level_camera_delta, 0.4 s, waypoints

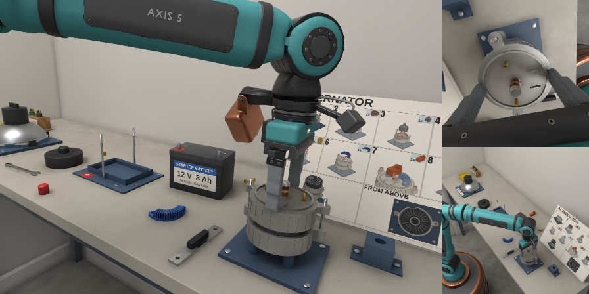R 116 194 417, 0 100 0, -52 0 -86, 96. Base. Camera 318, 2 29 96, 100 -5 0

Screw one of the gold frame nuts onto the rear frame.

R500498501500500500512 B500500500
